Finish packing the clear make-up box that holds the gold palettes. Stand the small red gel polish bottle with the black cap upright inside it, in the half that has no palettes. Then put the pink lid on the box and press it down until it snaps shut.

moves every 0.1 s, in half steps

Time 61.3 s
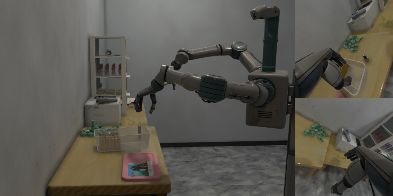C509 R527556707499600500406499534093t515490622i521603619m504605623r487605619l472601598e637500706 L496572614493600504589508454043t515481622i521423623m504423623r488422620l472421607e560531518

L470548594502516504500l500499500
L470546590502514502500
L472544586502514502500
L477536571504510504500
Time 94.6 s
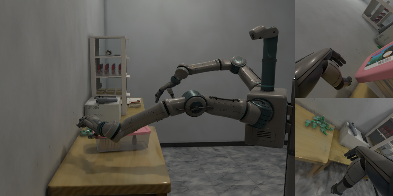C509 R527579707499600500406499534093t515490622i521603619m504605623r487605619l472601598e637522706 L431588584443562554545578457045t515482622i521423623m504422622r487422620l473420607e548552549

hold
hold
hold
hold
L508502499
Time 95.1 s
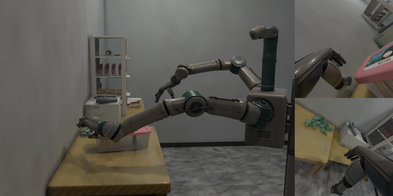C509 R527579707499600500406499534093t515490622i521603619m504605623r487605619l472601598e637522706 L431588585442562553545579457045t515482622i521423623m504422622r487422620l473420607e548552549

L516502499
L518502499
L516500501
L514500503
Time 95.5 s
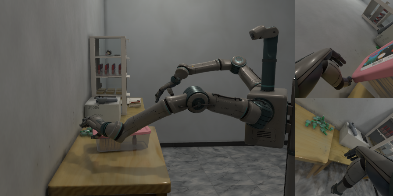C509 R527579707499600500406499534093t515490622i521603619m504605623r487605619l472601598e637522706 L434588585442562553545579458045t515482622i521423623m504422622r487422620l473420607e549547547

L512502503
L510500503
L510500503
hold
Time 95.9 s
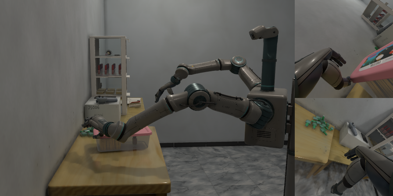C509 R527579707499600500406499534093t515490622i521603619m504605623r487605619l472601598e637522706 L436589585442562553545579458044t513482622i521423623m504422622r487422620l473420607e550544545

L502500500t502501500
L494500496
L488496493
L488484495
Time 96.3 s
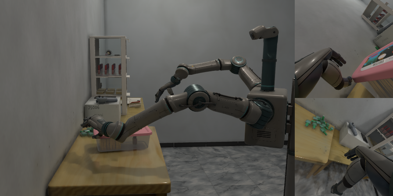C509 R527579707499600500406499534093t515490622i521603619m504605623r487605619l472601598e637522706 L435588584442562553545579457045t515483622i521423623m504422622r487422620l473420607e550545546

L494472498e502494494
L498470498
L500476498
L500488500
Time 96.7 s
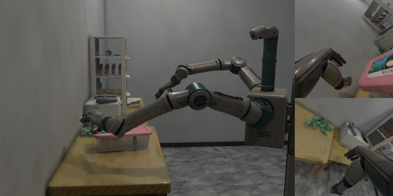C509 R527579707499600500406499534093t515490622i521603619m504605623r487605619l472601598e637522706 L435582584442562553545579457045t515483622i521423623m504422622r487422620l473420607e551544545

hold
L500500500
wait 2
L508498507498498496500t500488500i500513500m500511501r500512500l500512501
L515498513495498492500
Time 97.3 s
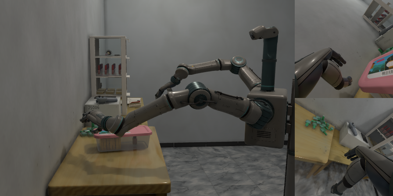C509 R527579707499600500406499534093t515490622i521603619m504605623r487605619l472601598e637522706 L435582584442562553545578457045t515482622i521423623m504423623r487422620l473420607e551542545

L529494524489498487500t500488500i500509500m500512500r500513500l500512501
L540492533485496481500t500497499i500506499m500502499l500506500
L549494541481496477500t501487495i500511497m500504498
L555500546480496475500t500498499i500503499m500502499
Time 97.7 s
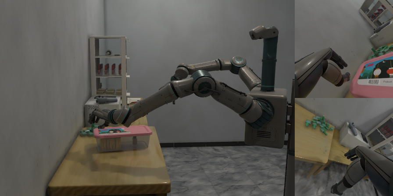C509 R527579707499600500406499534093t515490622i521603619m504605623r487605619l472601598e637522706 L444582591450575544557566451016t516468621i521439622m504434622r487437620l473435608e557529548

L559506548478494475500t501488496i500506499m500505499
L559508548478494475500t502481492i499510497m500507498
L559508548478494475500t503475487i499515495m500508497e540450569
L555510546480494475500t499505503i500495501m500499501
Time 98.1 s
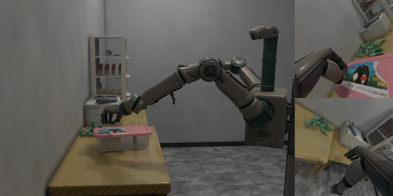C509 R527579707499600500406499534093t515490622i521603619m504605623r487605619l472601598e637522706 L457584601464589529570546445000t516454616i520445621m504442620r487437620l473435608e565516560

L546512537483496481500t499514507i501492502m500495503
L536514530487498485500t499514506
L525518520
L517520513496500496500
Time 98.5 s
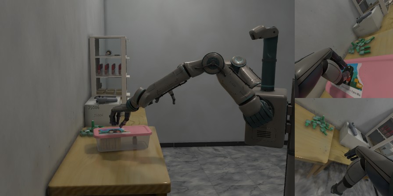C509 R527579707499600500406499534093t515490622i521603619m504605623r487605619l472601598e637522706 L466587608474595519576532443014t515466622i521438623m504438623r487437620l473435608e571513572

L508512507
hold
hold
L500500500
hold
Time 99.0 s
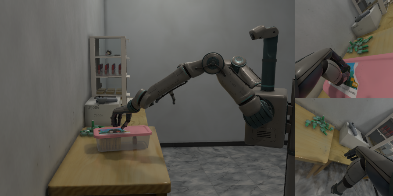C509 R527579707499600500406499534093t515490622i521603619m504605623r487605619l472601598e637522706 L467589608475595519576531443015t515467622i521437623m504438623r487437620l473435608e571513573

L500506500
L500510500
L500512500
L500510500
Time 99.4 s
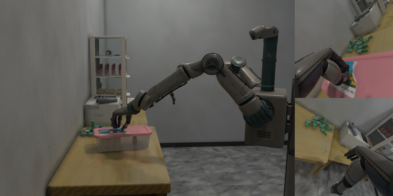C509 R527579707499600500406499534093t515490622i521603619m504605623r487605619l472601598e637522706 L467591608475595519576531443015t515467622i521437623m504438623r487437620l473435608e570513572

L500510500
L500514500
L500518502t500502501
L498522502
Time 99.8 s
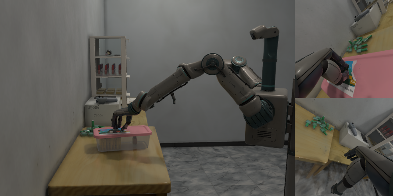C509 R527578707499600500406499534093t515490622i521603619m504605623r487605619l472601598e637522706 L467591608475595519576532443011t515464620i521437623m504438623r487437620l473435608e570513572

L498526502t500505502e489508485
L496530502
L496532502t501509504
L496536504500500498500t501511505
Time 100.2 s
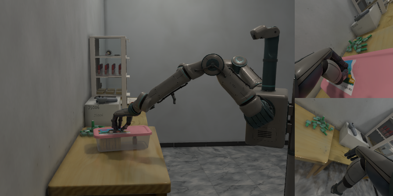C509 R527578707499600500406499534093t515490622i521603619m504605623r487605619l472601598e637522706 L467592608474595519576532443007t515459618i521437623m504438623r487437620l473435608e569514570

L496538504t500514506
R494504502500500498500 L494542504t500517506
L494544506t500520507
R492506501 L494506504t500523508
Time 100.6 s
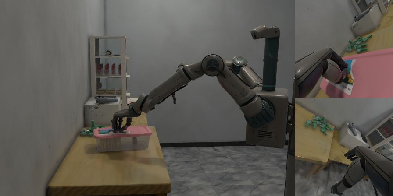C509 R528578707499600500406499534093t515490622i521603619m504605623r487605619l472601598e637522706 L468593608474595520576533443004t515456618i521437623m504438623r487437620l473435608e568514569

L494506504498500498500t500526508
Lt500526507
Lt500523504
Lt500524504
